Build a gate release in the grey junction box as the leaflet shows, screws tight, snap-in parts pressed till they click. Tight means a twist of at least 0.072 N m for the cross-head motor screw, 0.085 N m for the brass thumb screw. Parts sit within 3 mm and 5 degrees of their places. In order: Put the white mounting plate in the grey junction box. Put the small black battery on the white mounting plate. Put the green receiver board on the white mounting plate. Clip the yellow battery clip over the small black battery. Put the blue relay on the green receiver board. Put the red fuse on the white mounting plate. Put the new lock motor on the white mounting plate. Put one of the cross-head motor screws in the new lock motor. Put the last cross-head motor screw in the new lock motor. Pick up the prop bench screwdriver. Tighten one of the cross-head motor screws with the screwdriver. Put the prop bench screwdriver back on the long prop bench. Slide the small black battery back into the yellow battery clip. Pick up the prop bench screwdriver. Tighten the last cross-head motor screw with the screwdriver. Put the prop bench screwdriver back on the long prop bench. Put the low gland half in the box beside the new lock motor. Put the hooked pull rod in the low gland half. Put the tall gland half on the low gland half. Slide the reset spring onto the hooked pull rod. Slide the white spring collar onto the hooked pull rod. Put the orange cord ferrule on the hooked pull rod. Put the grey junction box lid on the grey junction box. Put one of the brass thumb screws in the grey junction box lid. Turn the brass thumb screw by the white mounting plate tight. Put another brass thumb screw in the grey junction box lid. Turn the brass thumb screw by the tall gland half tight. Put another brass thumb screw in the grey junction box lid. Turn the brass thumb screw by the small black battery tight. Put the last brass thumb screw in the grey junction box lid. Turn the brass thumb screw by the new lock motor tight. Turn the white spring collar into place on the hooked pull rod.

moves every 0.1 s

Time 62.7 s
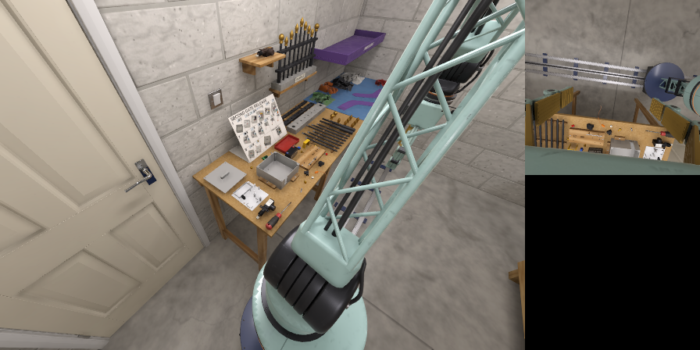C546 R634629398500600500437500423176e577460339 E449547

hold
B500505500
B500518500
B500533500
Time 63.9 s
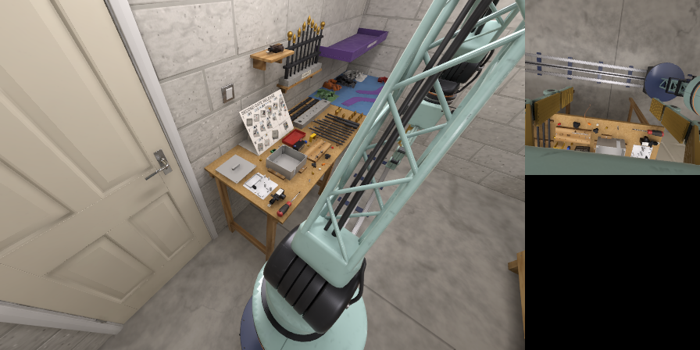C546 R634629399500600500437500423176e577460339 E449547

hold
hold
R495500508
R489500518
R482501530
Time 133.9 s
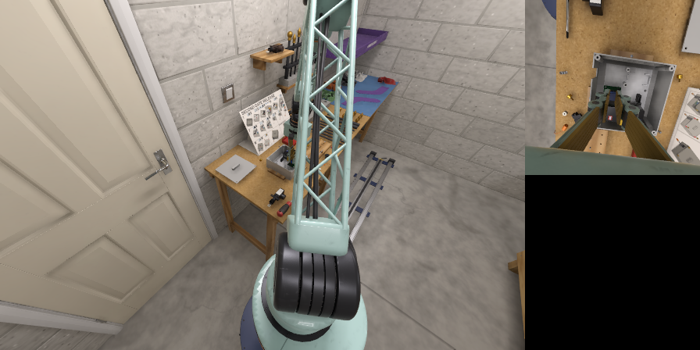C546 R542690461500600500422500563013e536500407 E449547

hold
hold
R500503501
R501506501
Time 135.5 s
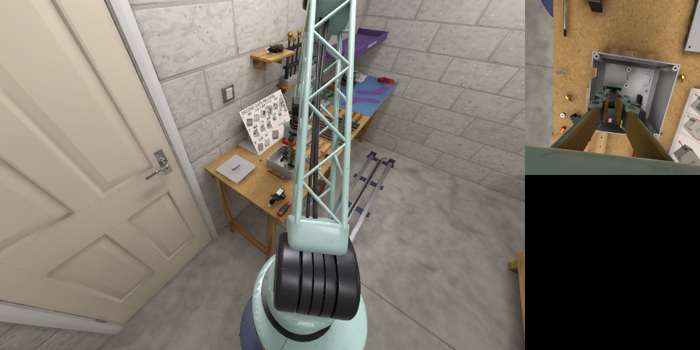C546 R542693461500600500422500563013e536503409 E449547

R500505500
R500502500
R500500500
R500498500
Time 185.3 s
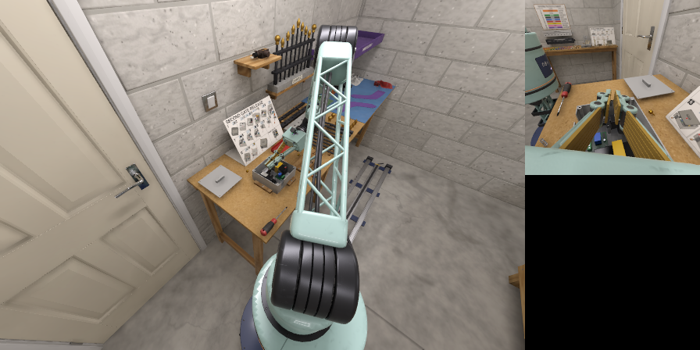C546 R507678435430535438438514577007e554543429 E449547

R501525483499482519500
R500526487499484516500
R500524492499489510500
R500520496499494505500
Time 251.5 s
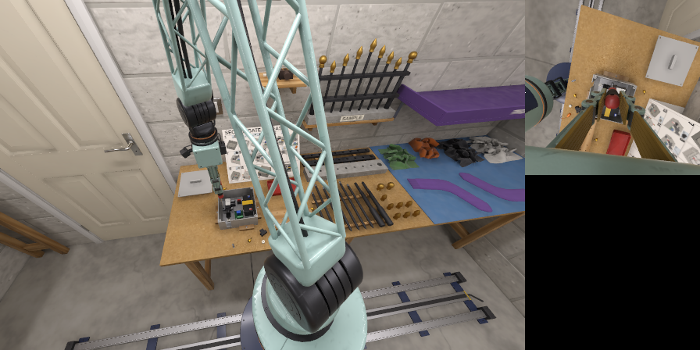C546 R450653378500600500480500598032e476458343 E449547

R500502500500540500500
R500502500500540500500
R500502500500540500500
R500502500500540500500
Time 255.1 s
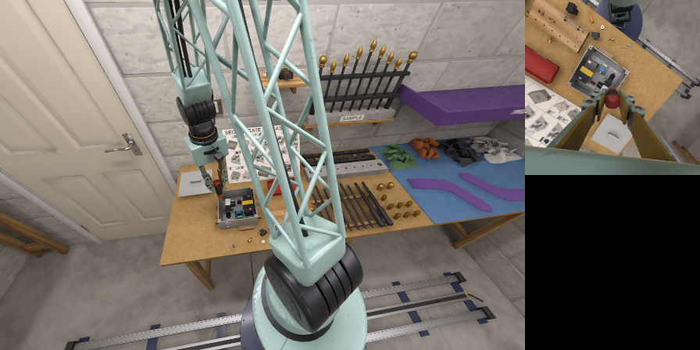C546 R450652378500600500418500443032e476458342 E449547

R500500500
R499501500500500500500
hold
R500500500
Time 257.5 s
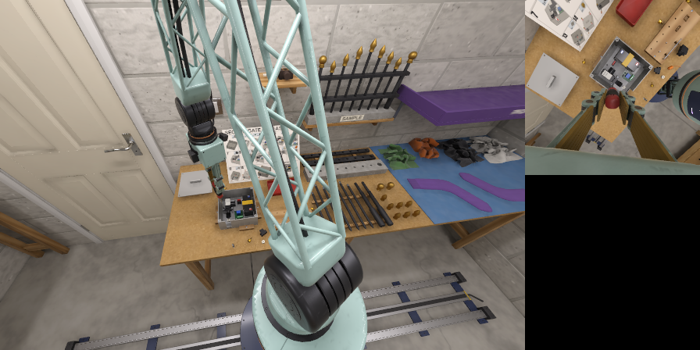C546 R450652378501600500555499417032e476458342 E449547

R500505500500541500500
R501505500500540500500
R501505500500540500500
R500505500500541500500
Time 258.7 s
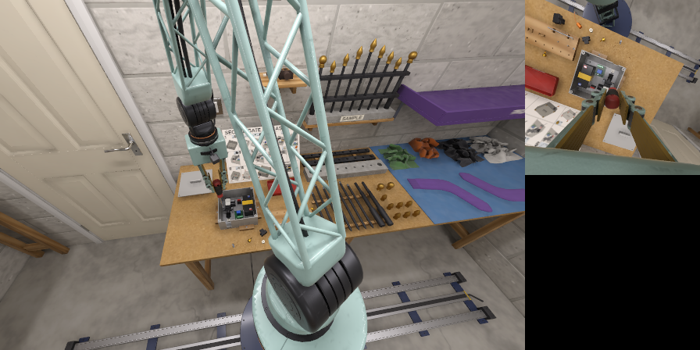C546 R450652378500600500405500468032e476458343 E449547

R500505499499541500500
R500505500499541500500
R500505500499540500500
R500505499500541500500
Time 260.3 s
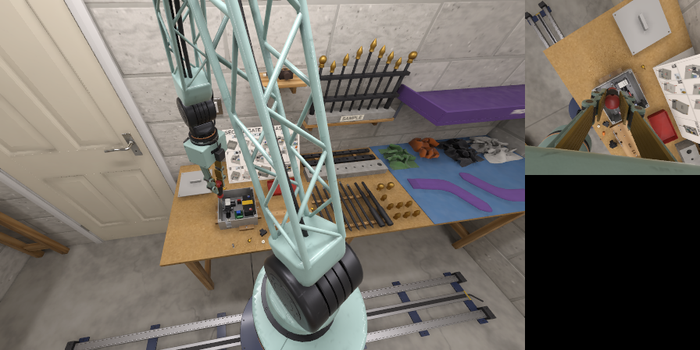C546 R450652378500600500546500589031e476458342 E449547

R500505500500528500500
R500505500500512500500
hold
hold
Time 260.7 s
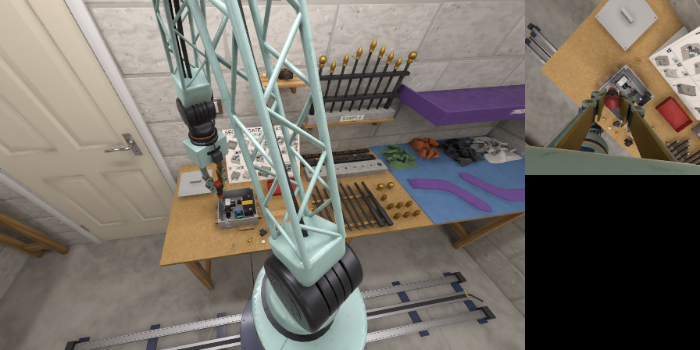C546 R450652378500600501567499574031e476458342 E449547

R500505500500497500500
R500504500500494500500
R500500500500495500500
R500496500
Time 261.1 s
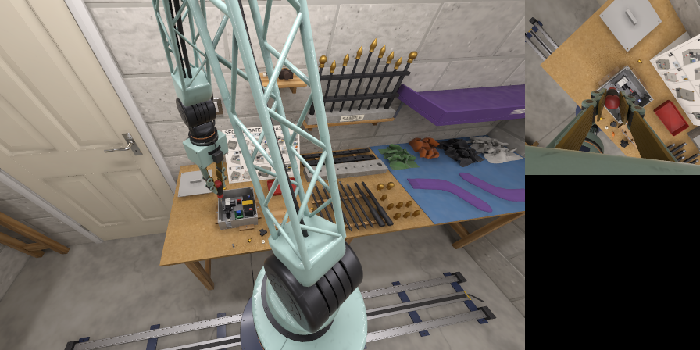C546 R450652378500600501562499579031e476458342 E449547

hold
R500498500500497500500
R500500501500483500500
R500499500500468500500
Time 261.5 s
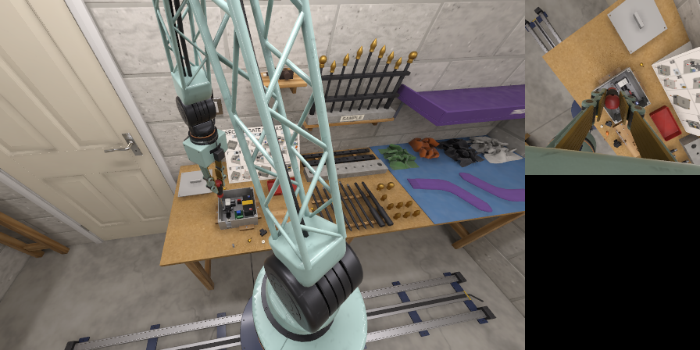C546 R450651378500600501553500585031e477457341 E449547

R500499500500462500500
R500500500500461500500
R500500500500461500500
R500500500500461500500
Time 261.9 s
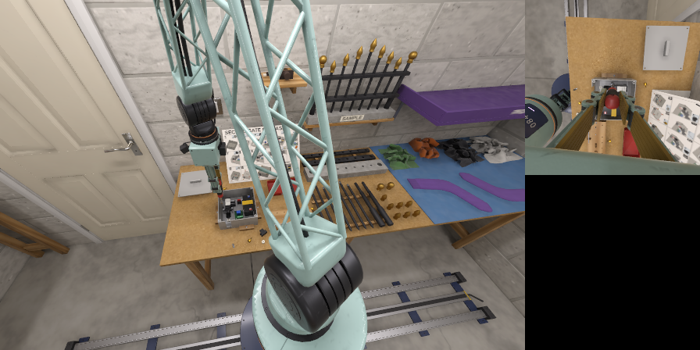C546 R450651378499600500488499599031e477457341 E449547

R500500500500462500500
R500500500500461500500
R500500500500461499500
R500499500500461499500
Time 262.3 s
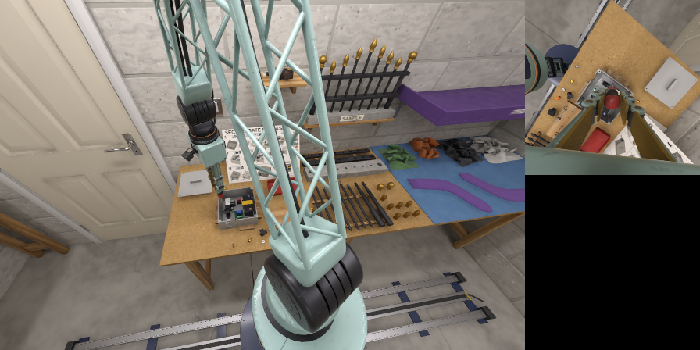C546 R450651378500600500434500575031e477457342 E449547

R500500500500461500500
R500500500500461500500
R500500500500461500500
R500500500500461500500
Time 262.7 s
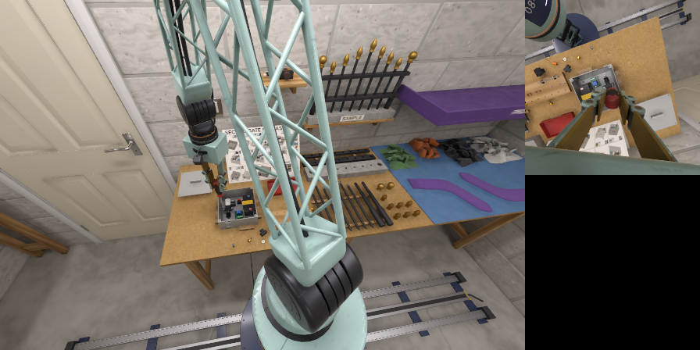C546 R450651378500600500403500524031e477457342 E449547

R500500500500462500500
R500500500500461500500
R500499500500461500500
R500500500500461500500
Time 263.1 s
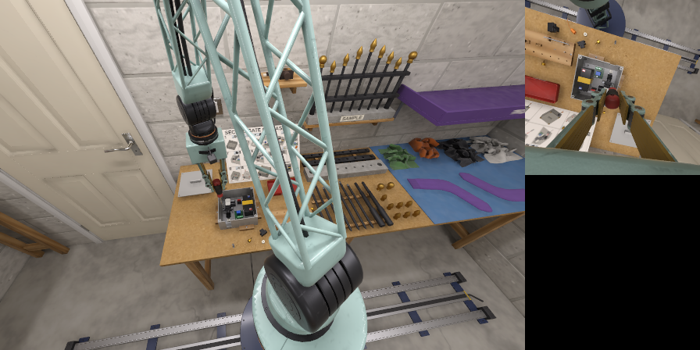C546 R450651378500600500404500472031e477457342 E449547

R500500500500465500500
R500500500500479500500
hold
hold
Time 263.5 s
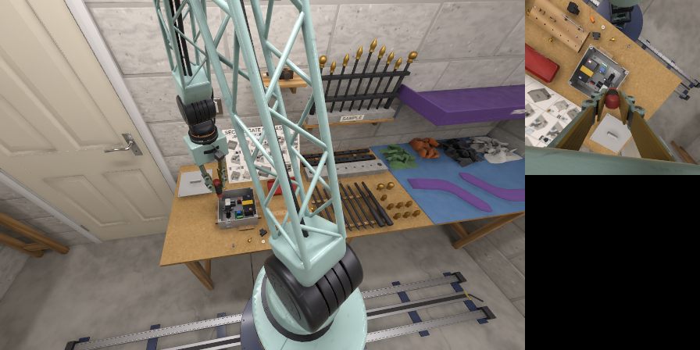C546 R450651378500600499419500442031e477457342 E449547

R500500500500497500500
R500500500500482500500
R500500500500469500500
R500500500500478500500
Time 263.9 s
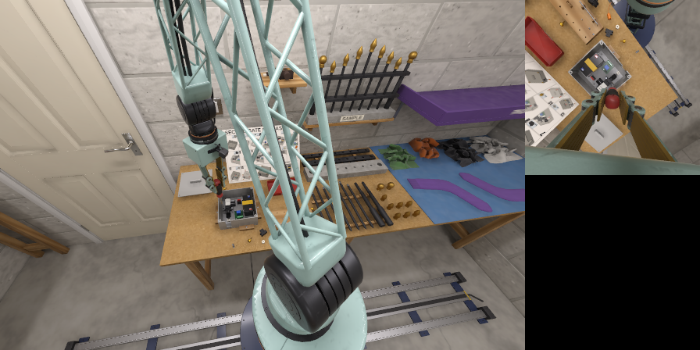C546 R450651378500600499439499420031e477457342 E449547

R500499500500493500500
hold
R500500500
hold
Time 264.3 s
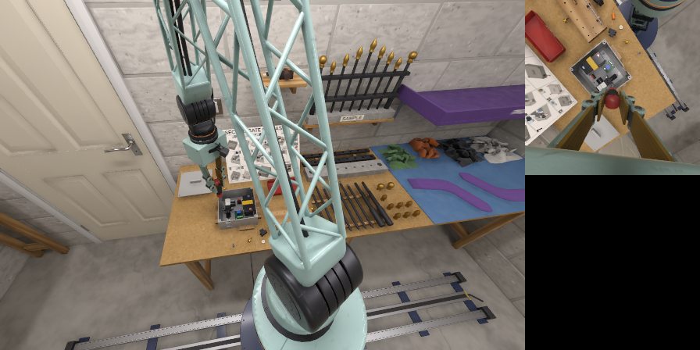C546 R450651378500600499441499419031e477457342 E449547

R500500500500499500500
hold
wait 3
R500501500
R500503500
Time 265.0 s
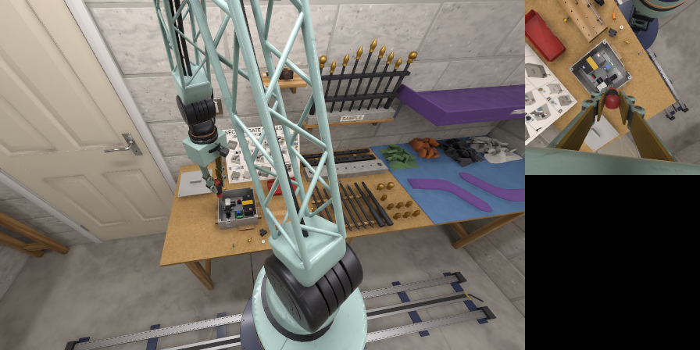C546 R450651378500600499442499419031e477458342 E449547

R500505500
R500505500
R500504500
R500505500
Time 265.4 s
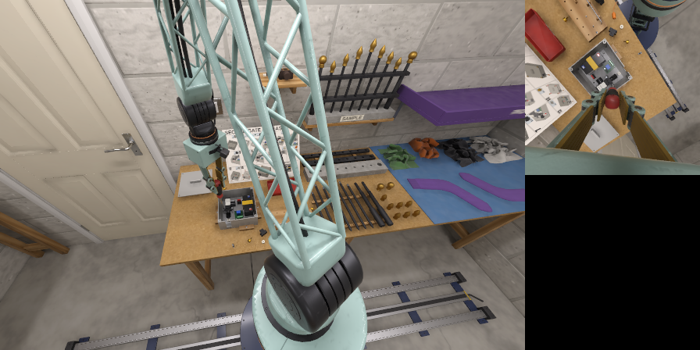C546 R450652378500600500442500419031e476458343 E449547

hold
hold
R500505500500517500500
R500505500500534500500
R500504500500540500500
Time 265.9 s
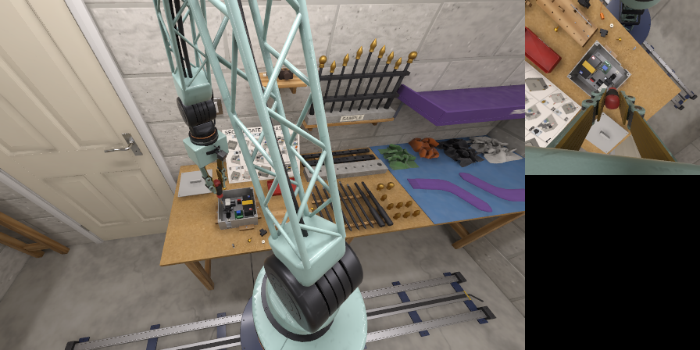C546 R450652378500600500423500436031e476458343 E449547

R500504500500541500500
R500504499500541500500
R501504499500541500500
R501504500499541500500
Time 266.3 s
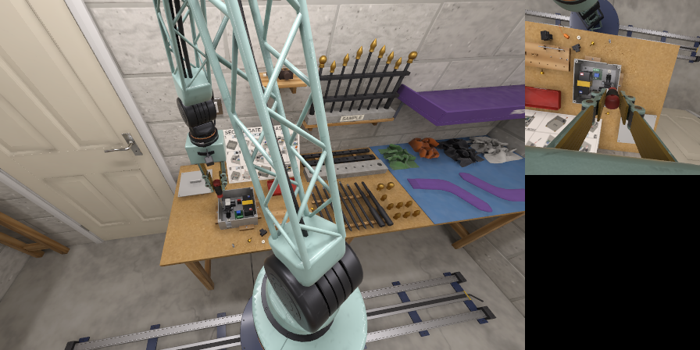C546 R450652378499600501400499493031e476458343 E449547

R500504500499540500500
R500504500499540499500
R500504499500541500500
R500504499500531500500
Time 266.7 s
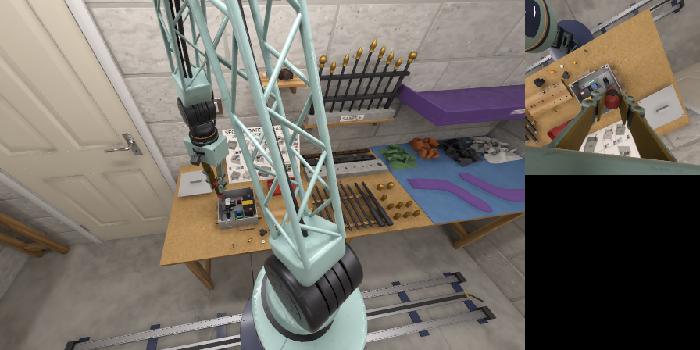C546 R450652378500600500411500545031e476458343 E449547

R500504500499515500500
hold
hold
hold
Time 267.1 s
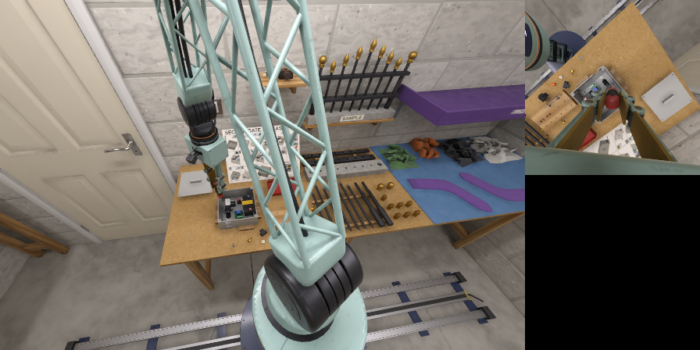C546 R450652378499600500422500562031e476458343 E449547

R500504499500496500500
R500504500500493500500
R500500500500495500500
R500496500
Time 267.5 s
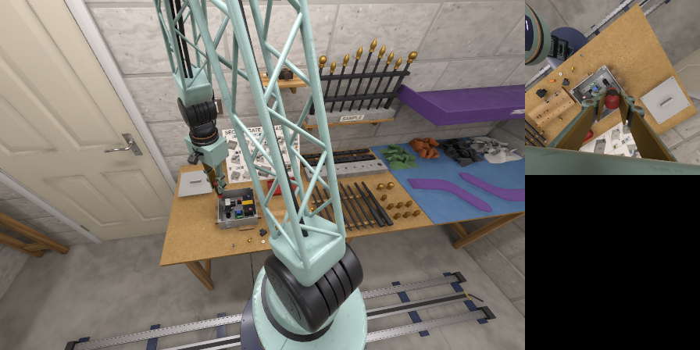C546 R450652378499600500418499557031e476458342 E449547

R500495500
R500497500500497500500
R499500501500483500500
R500500500500468500500
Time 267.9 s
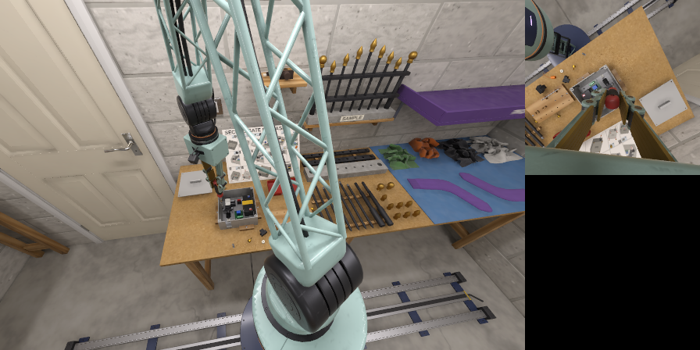C546 R450651378499600500412499547031e477457342 E449547

R500500500500461500500
R500500500500461500500
R500500500500461499500
R500499500500461499500
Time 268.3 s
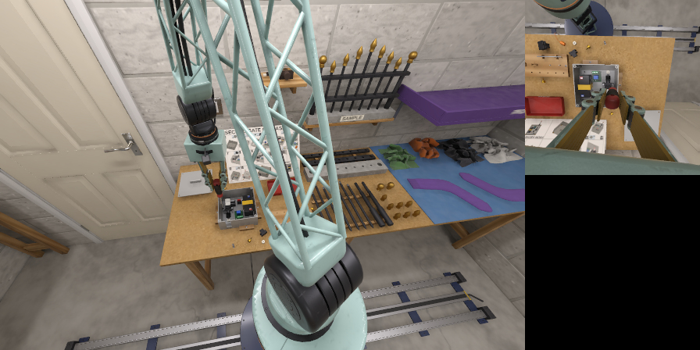C546 R450651378500600500401500489031e477457342 E449547

R500500500500461500500
R500500500500461500500
R500500500500461500500
R500500499500461500500
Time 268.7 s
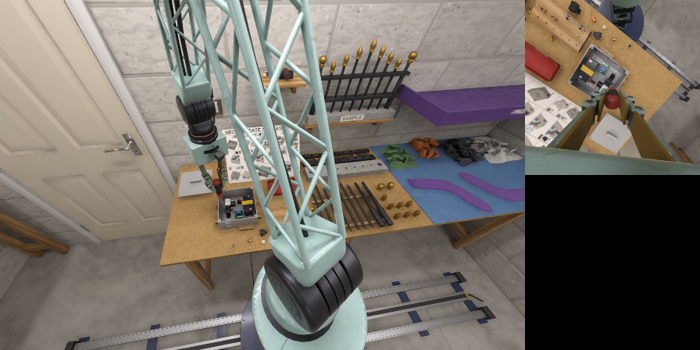C546 R450651378500600500425500434031e477457342 E449547

R500500500500470500500
R500500500500486500500
hold
R500500500500500500500
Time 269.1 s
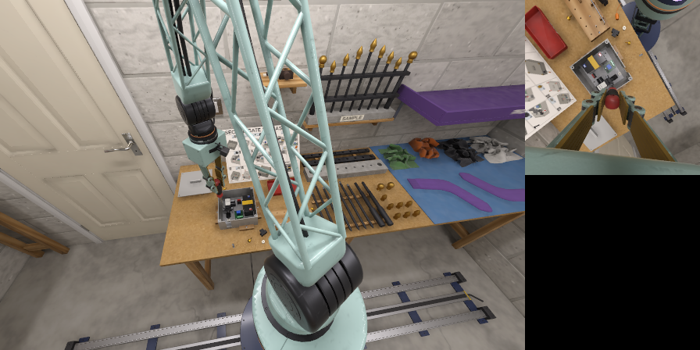C546 R450651378500600500445500416031e476457342 E449547

hold
R500500500500499500500
hold
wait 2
R500501500
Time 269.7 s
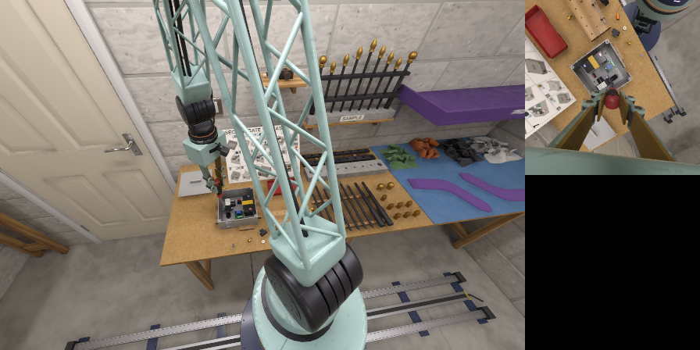C546 R450651378500600500446500416031e476458342 E449547

R500503500
R500504500
R500505500
R500504500
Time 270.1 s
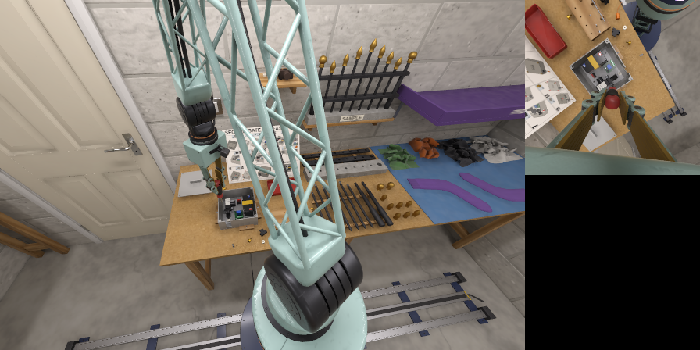C546 R450652378500600500446500416031e476458343 E449547

hold
hold
R501504500500512500500
R501504500500524500500
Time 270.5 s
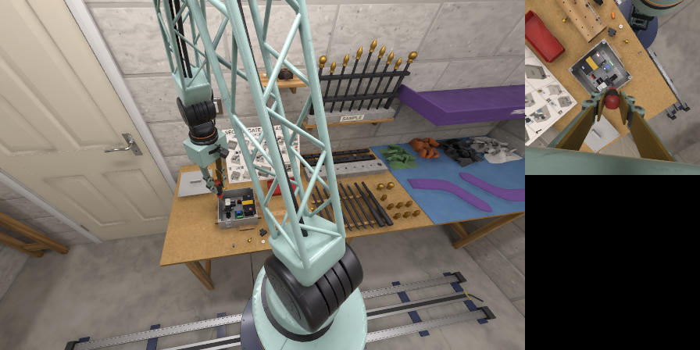C546 R450652378500600500436500423031e476458343 E449547

R500504500500529500500
R500504500500527500500
R500504499500516500500
R500504499500506500500
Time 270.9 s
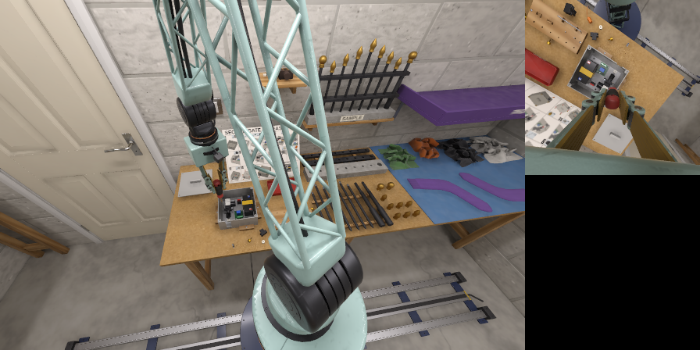C546 R450652378500600500416500446031e476458343 E449547

hold
hold
R500504500500496500500
R500503500500493500500
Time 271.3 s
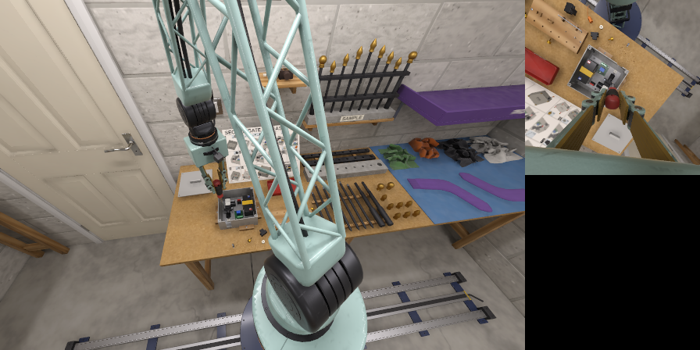C546 R450652378500600500418500443031e476458343 E449547

R500500500500495500500
R500496500
R500495500
R500497500500497500500
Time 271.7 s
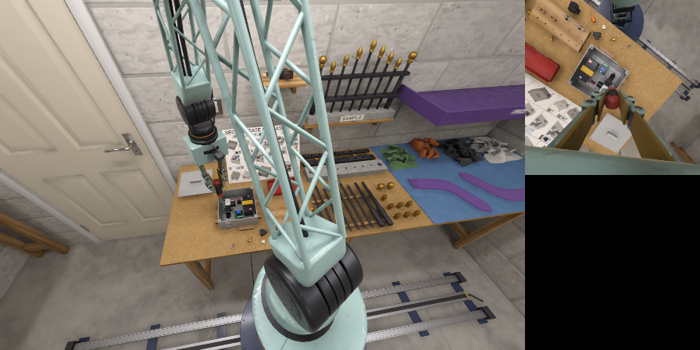C546 R450651378500600500420500441031e477457342 E449547

R500500500500483500500
R500500500499468500500
R500499500500461500500
R500500501500460500500
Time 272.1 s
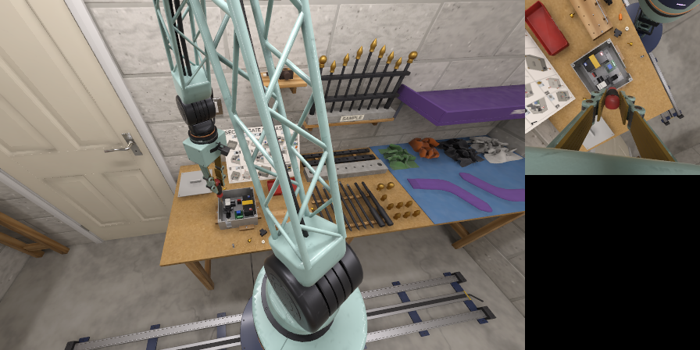C546 R450651378500600500457500410031e477457342 E449547

R500500500500461500500
R500500500500461500500
R500500499500461500500
R500500500500461500500
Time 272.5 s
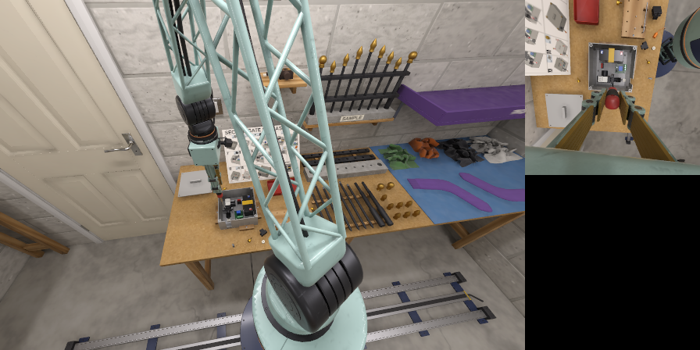C546 R450651378500600499508499400031e476457342 E449547

R500500500500461500500
R500499500500461500500
R500499500501470500500
R500500500500486500500
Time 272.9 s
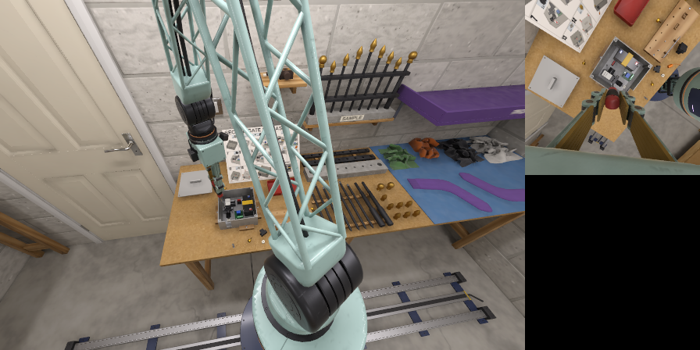C546 R450651378500600500561500421031e476457341 E449547

R500500500500496500500
hold
hold
hold
hold
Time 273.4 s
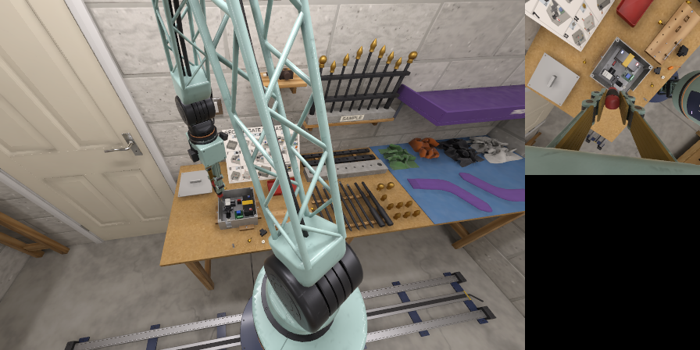C546 R450651378500600500562500421031e476457342 E449547

R500500500
R500501500
R500502500
R500504500
R500505500
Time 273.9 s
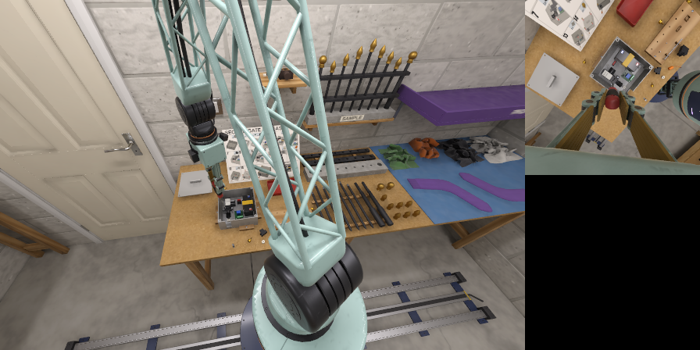C546 R450652378500600500562500421031e476458342 E449547

R500505500
hold
hold
hold
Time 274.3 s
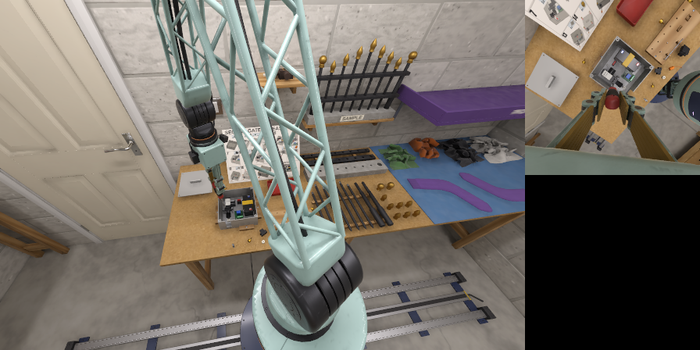C546 R450653378501600500562500421031e475459343 E449547

R500496500
R500492500
R501493500
R501499501
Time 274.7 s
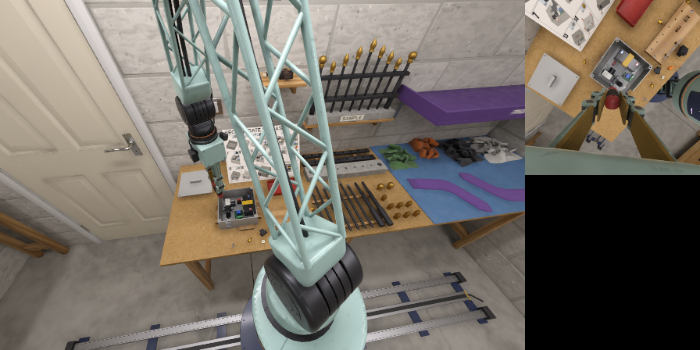C546 R450651378500600500562500421031e476457342 E449547

R501503501
R500504501
R500504500
R500504500
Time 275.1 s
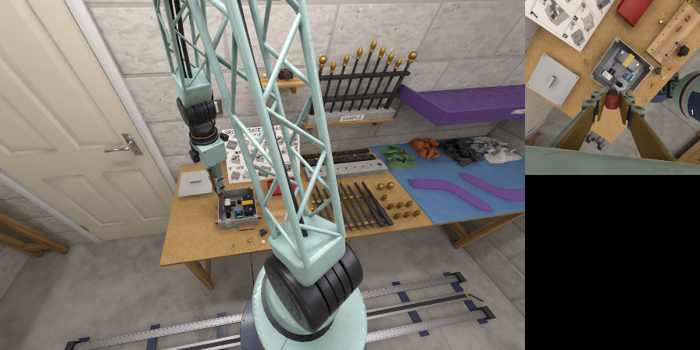C546 R451653378500600500562500421031e476458343 E449547

R500503500
R500501500
hold
hold
